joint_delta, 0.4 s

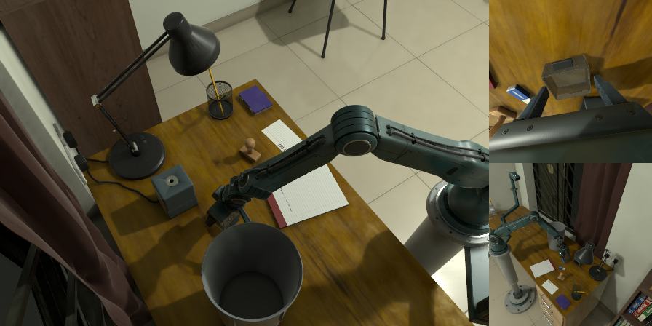R joints -12 60 85 14 19 35, 592 66 28, 30 -16 -94, 48 88 0, 87. Camera 407 550 1064, 13 -53 -84, -98 -22 -1

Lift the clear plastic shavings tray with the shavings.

R500500501500500500470
